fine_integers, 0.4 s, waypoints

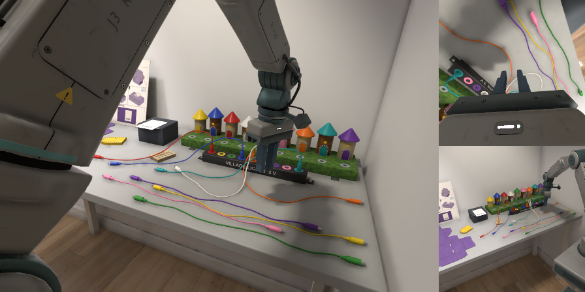R 567 -195 947, 2 3 -100, -74 67 0, 22. Base. Camera -2 -196 1228, 90 19 -38, 22 -98 3
56651,-19493,94731,-12680,28413,241,2207,0,0,0

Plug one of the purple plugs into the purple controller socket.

52620,-22169,93687,-18343,29512,-3890,2207,-4,0,-1
